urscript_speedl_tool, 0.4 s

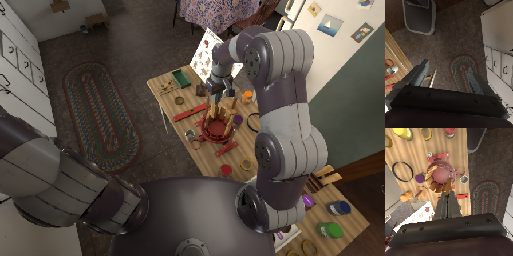R 103 578 476, 1 100 0, -87 1 -50, 7. L -437 591 200, 0 100 0, -100 0 0, 94. Base. Camera 962, 0 87 50, 100 0 0

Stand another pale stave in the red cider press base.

speedl(in_tool([-0.008, 0.011, 0.195, 0.00, 0.00, 0.00]), a=5) # right
rq_move(255) # right
speedl(in_tool([0.000, 0.000, 0.000, 0.00, 0.00, 0.00]), a=5) # left
rq_move(0) # left
set_base([0.000, 0.000, 0.000])
